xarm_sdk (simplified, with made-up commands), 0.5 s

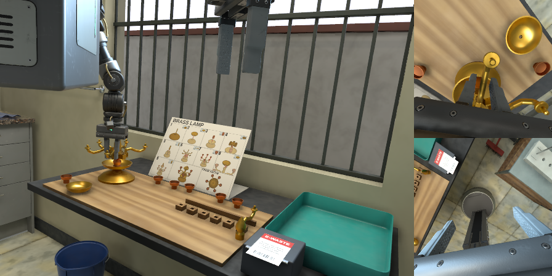R 350 -164 466, 0 0 -100, 0 -100 0, 110. L 136 613 129, -1 -1 -100, -96 27 1, 25. Camera 215 -570 437, 24 95 -18, 97 -23 8
right.set_servo_cartesian([350.3, -164.2, 465.9, -179.9, -0.1, 0.0])
right.set_gripper_position(850)
left.set_servo_cartesian([135.9, 613.3, 129.2, 179.7, -0.8, -105.8])
left.set_gripper_position(197)

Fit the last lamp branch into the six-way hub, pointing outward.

right.set_servo_cartesian([350.5, -164.1, 466.0, -179.9, -0.1, -0.1])
left.set_servo_cartesian([136.1, 613.6, 150.3, 179.7, -0.9, -105.8])
left.set_gripper_position(202)
